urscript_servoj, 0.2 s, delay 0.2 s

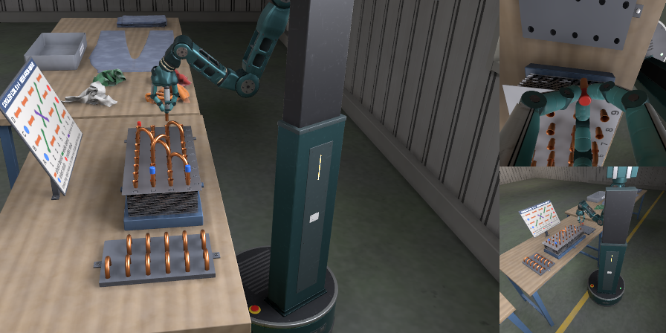R joints -66 15 115 -18 -93 -159, 276 358 183, 1 -1 -100, -79 -62 0, 10, tips 0 -11 152, 13 8 152, -12 7 152. Torso joints 821. Base. Camera -1284 1243 869, 68 -57 -46, -62 -78 3
servoj([-1.1579, 0.2562, 2.0038, -0.3183, -1.6193, -2.7751])
rq_move(238)
set_thumb([0.000, -0.011, 0.152])
set_index([0.013, 0.008, 0.152])
set_middle([-0.012, 0.007, 0.152])
set_torso([0.821])
set_base([0.000, 0.000, 0.0000])

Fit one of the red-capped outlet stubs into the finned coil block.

servoj([-1.2881, 0.3101, 2.0199, -0.3190, -1.6961, -2.7789])
rq_move(255)
set_thumb([0.000, -0.002, 0.147])
set_index([0.001, 0.000, 0.144])
set_middle([0.002, -0.001, 0.144])
set_base([0.000, 0.000, -0.0001])
